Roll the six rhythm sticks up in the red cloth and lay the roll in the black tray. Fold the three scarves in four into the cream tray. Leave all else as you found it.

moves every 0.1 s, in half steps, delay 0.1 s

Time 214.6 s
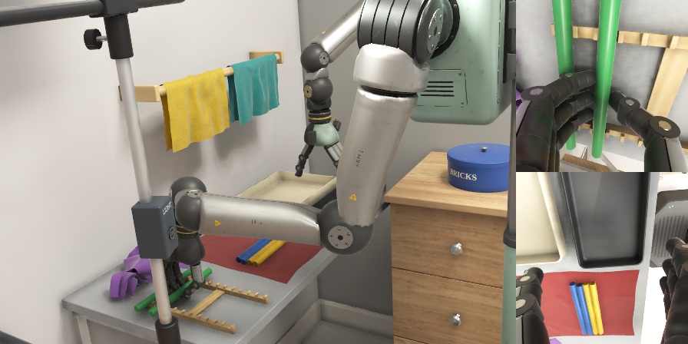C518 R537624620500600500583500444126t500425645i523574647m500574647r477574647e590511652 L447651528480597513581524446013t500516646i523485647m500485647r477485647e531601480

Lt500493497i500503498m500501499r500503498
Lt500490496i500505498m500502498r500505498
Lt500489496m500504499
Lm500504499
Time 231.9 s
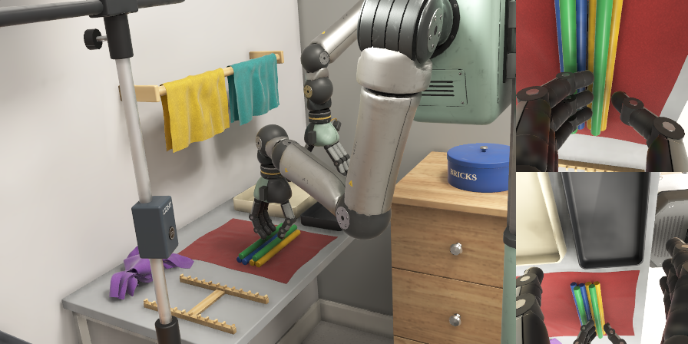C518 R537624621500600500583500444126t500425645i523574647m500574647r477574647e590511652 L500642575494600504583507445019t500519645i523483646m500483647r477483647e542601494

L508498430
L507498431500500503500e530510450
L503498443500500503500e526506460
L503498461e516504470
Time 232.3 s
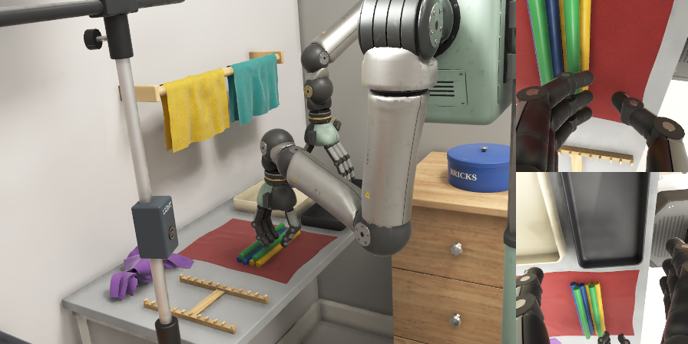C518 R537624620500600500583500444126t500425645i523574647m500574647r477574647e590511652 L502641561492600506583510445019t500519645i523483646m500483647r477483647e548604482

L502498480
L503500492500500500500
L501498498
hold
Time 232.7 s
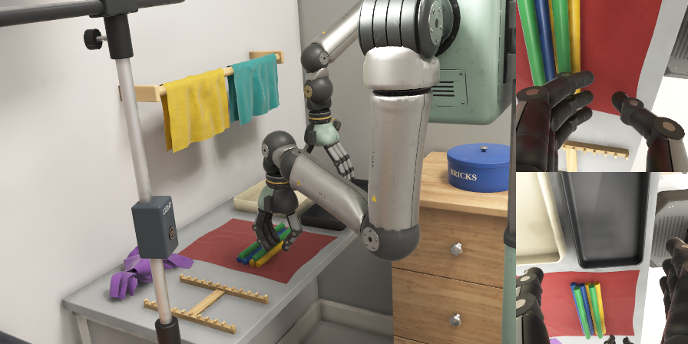C518 R537624620500600500583500444126t500425645i523574647m500574647r477574647e590511652 L502641557492599506583510445019t500519645i523483646m500483647r477483647e550604477

hold
hold
R499502494504500505500 L503496492504500508500
R498504489508500513500 L506494487508500513500
R495508482513500519500 L509492480513500519500
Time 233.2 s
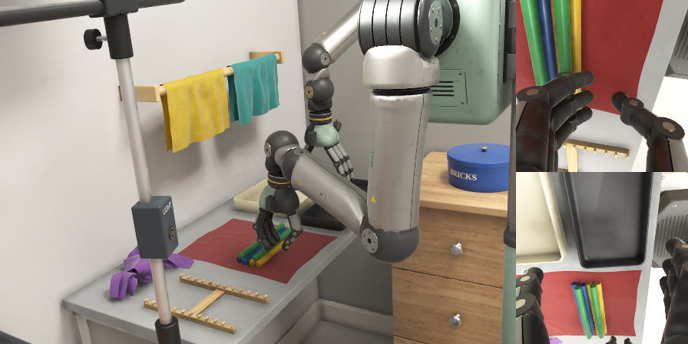C518 R537624620497600502583503444126t500425645i523574647m500574647r477574647e590511652 L502641557488599508582514445019t500519645i523483646m500483647r477483647e550604475

R493512478517500524500 L513488478516500526500
R493512475518500527500 L513488478518500527500
R492512477518500527500 L514488480519500525500
R492512480515500523500 L513488482518502523500
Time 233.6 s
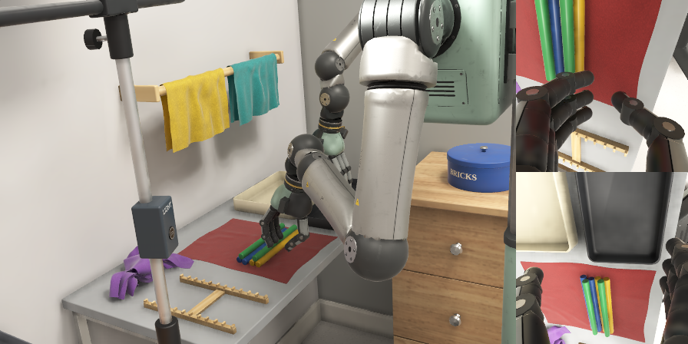C518 R535627616477596516580528446126t500425645i523574647m500574647r477574647e589516652 L505638552467592521577539449019t500519645i523483646m500483647r477483647e533599451

R494510484512500518500 L514490488515502520500
R496508485510498517500 L512492489513500516500
R498506489510498517500e500532500 L515492493511500512500e379422520
R498506489510500514500e503538500 L512494489509500511500e396422537
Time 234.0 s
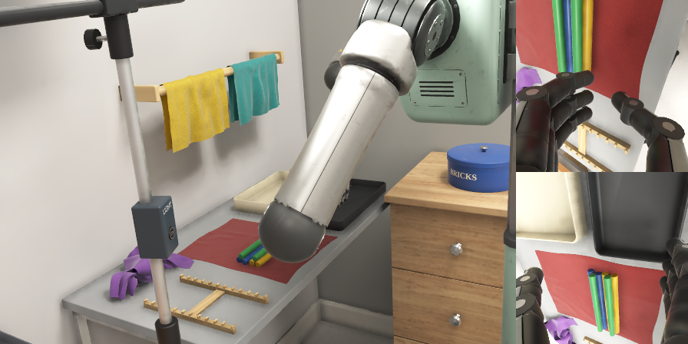C518 R533629613464590524575543450126t500425645i523574647m500574647r477574647e588521651 L507637549456585530570553453019t500519645i523483646m500483647r477483647e500580448

R500506490508500513500 L514496490509500511500e409426553
R498506489508500513500 L512496489509500511500e423428568
R498506489508500513500 L512496489508500510500e440436575
R498506489508500513500 L510496490506500512500e454440583
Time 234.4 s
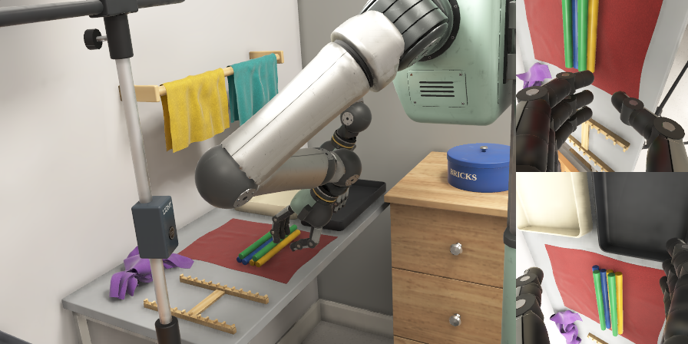C518 R532631611457586528571552453126t500425645i523574647m500574647r477574647e587526651 L508636547449578535566562457019t500519645i523483646m500483647r477483647e484566459

R500504490508500510500 L505498489505500511500e471456562
L502498494e491484523
Le502504497
Le503506492
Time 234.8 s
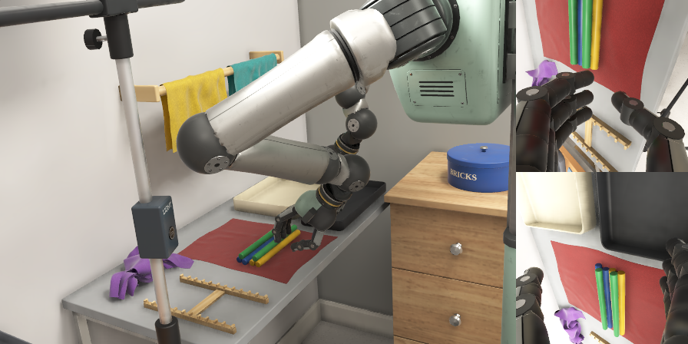C518 R532632610452582532568557455126t500425645i523574647m500574647r477574647e585529650 L509635545444575537562567459019t500519645i523483646m500483647r477483647e477556472

Le502504494
Le501502498
Le501502498
Le501502498
L502500501e503504500
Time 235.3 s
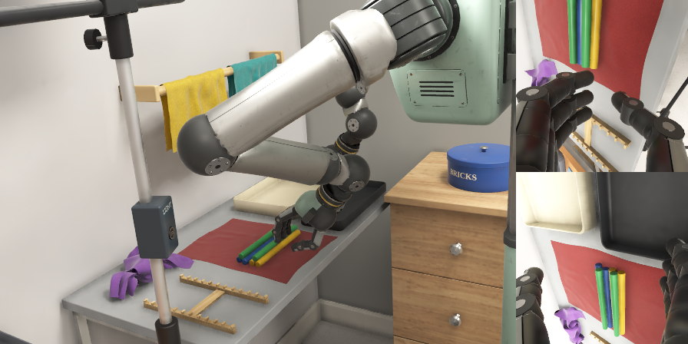C518 R531632610452582532568557455126t500425645i523574647m500574647r477574647e586529650 L509635545444575537562567459019t500519645i523483646m500483647r477483647e477556472

Le503504500
Le501504498
Le500502500
Le500502500
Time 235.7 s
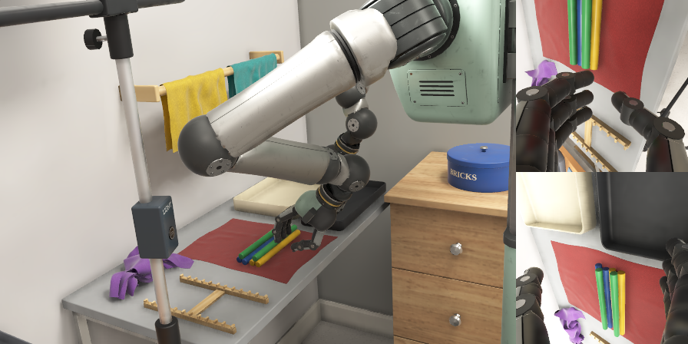C518 R532632610452582532568557455126t500425645i523574647m500574647r477574647e586529650 L509636546444575537562567459019t500519645i523483646m500483647r477483647e478557472

Le501502498
Le501502498
Re506506502
Re531530507
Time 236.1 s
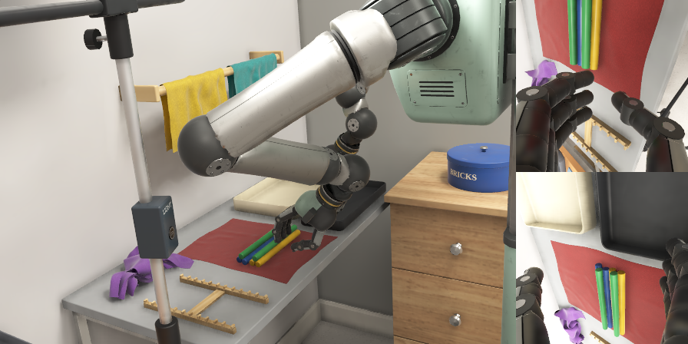C518 R531631610452582532568557455126t500425645i523574647m500574647r477574647e586529650 L509636546444575537562567459019t500519645i523483646m500483647r477483647e478557472

R500498497e552554512
R501498498499500502500e566562507
Re562558502
Re557556496
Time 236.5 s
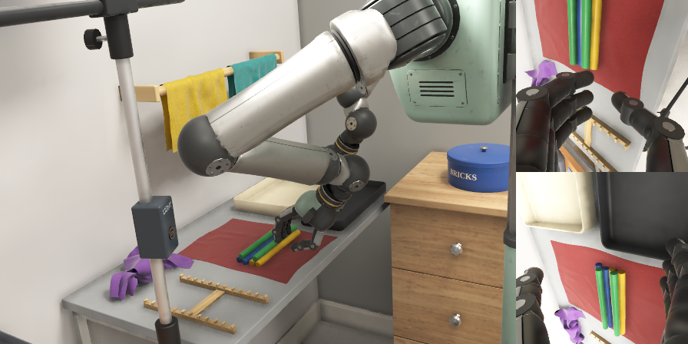C518 R531632610452582532568557455126t500425645i523574647m500574647r477574647e596539651 L509635546444575537562567459019t500519645i523483646m500483647r477483647e477557472

Re556556493
Re554556486
Re552556482
Re545550481
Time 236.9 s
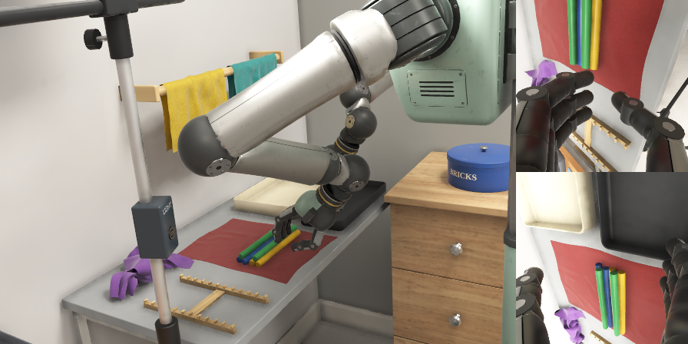C518 R532632610452582532569557455126t500425645i523574647m500574647r477574647e608552650 L509636546444575537562567459019t500519645i523483646m500483647r477483647e478557472

Re546548476
Re544548475
Re543546474
R501496498499502502500e542544471
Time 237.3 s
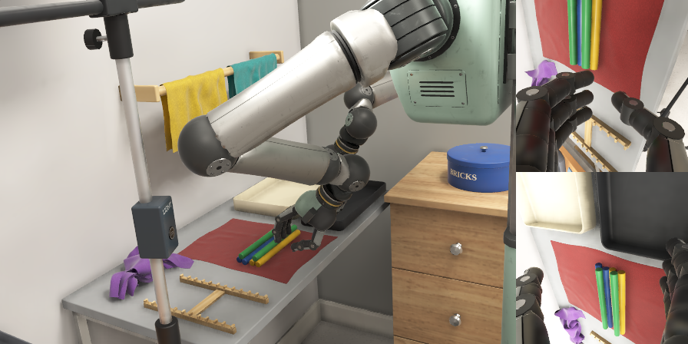C518 R532632610452582531569557455126t500425645i523574647m500574647r477574647e618563645 L509636546444575537562567459019t500519645i523483646m500483647r477483647e478557472

Re540542467
Re539540466
R501498498502500501500e539536466
Re536532467
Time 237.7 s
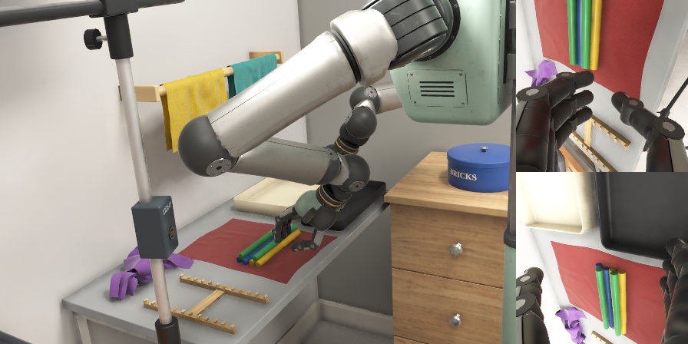C518 R532632610453582531568557454126t500425645i523574647m500574647r477574647e627573638 L509635546444575537562567459019t500519645i523483646m500483647r477483647e478557472

Re534530465
Re533526467
R500496500e529522469
Re527520468
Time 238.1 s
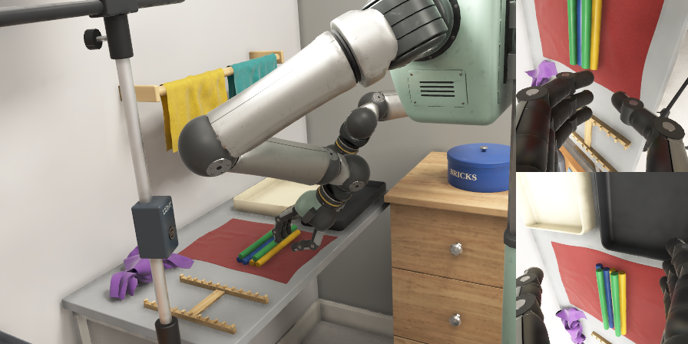C518 R531632610452582531568557455126t500425645i523574647m500574647r477574647e637581628 L509635546444575537562567459019t500519645i523483646m500483647r477483647e478557472

Re525518471
Re521516473
R503498500e518514474
Re513510482
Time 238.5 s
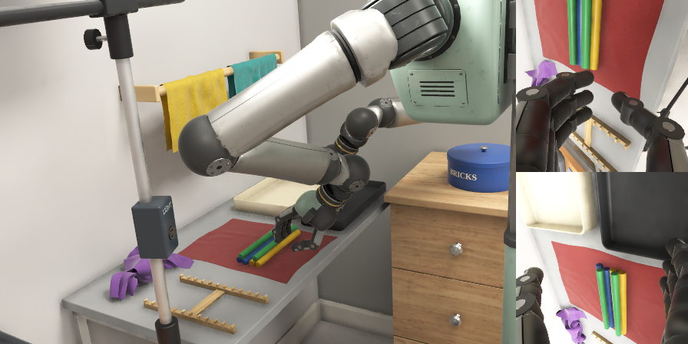C518 R531632610452582531568557455126t500425645i523574647m500574647r477574647e641585623 L509636546444575537562567459019t500519645i523483646m500483647r477483647e478557472

hold
hold
Lt500504500i500502501m500502501r500503500
Lt500506500
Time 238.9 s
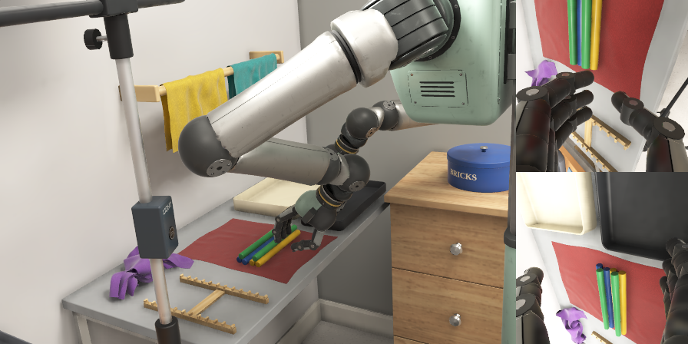C518 R531632610452582531568557455126t500425645i523574647m500574647r477574647e643586621 L509636546444575537562567459019t500520646i523483647m500483647r477483647e478557472

Lt500508502
R501498498 Lt500508501i500503500m500503500r500503500
Lt500508501i500503500m500504500r500503500
Lt500508501i500503500r500503500
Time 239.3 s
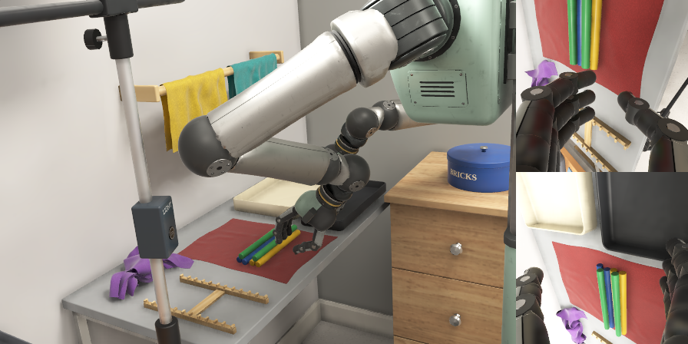C518 R531631610452582531568557455126t500425645i523574647m500574647r477574647e643586621 L509636546444575537562567459024t500527647i523485647m500486647r477486647e478557472

Lt500508501i500504500m500504500r500503500
Lt500509500i500504499m500503499
Lt500509500
Lt500509500
